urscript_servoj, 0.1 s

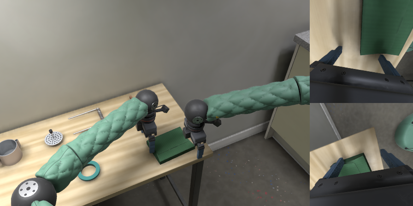R joints 113 56 -121 119 -89 75 -17, 684 -294 26, 6 -6 -100, -97 22 -7, 110. L joints 89 11 -91 82 91 -93 -31, 802 -143 27, -5 6 -100, -97 21 7, 110. Torso joints 511. Base. Camera 84 209 1005, 63 -35 -69, -50 -86 -3
servoj([1.9792, 0.9732, -2.1082, 2.0775, -1.5549, 1.3130, -0.2977]) # right
rq_move(0) # right
servoj([1.5603, 0.1923, -1.5872, 1.4391, 1.5868, -1.6177, -0.5413]) # left
rq_move(0) # left
set_torso([0.511])
set_base([0.000, 0.000, 0.0000])

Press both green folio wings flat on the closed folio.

servoj([1.9872, 0.9657, -2.1200, 2.0779, -1.5527, 1.3047, -0.2931]) # right
servoj([1.5593, 0.1903, -1.5876, 1.4386, 1.5858, -1.6164, -0.5398]) # left
set_base([0.000, 0.000, -0.0001])
